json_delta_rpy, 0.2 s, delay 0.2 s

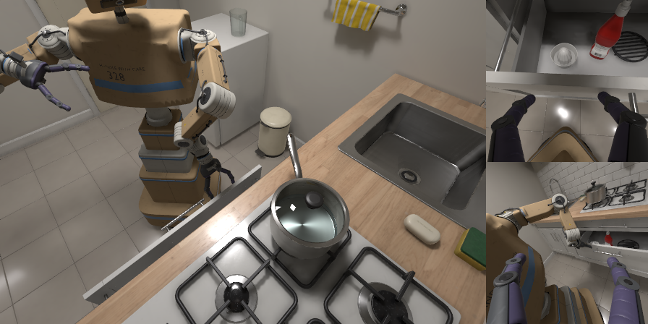R 280 -102 648, 4 94 -35, 90 -19 -40, 126, tips 0 -74 146, 0 74 147. L 372 353 229, 36 42 -83, 77 -64 0, 101, tips 0 58 147, 0 -59 147. Camera 913 454 1065, -64 -2 -77, -4 100 1

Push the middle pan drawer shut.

{"right": {"position": {"x": 0.1, "y": 0.4, "z": 0.0}}, "left": {"position": {"x": 28.8, "y": 29.7, "z": -0.3}, "rotation": {"roll": 2.3, "pitch": -1.7, "yaw": -1.3}, "grip": 0.83}}
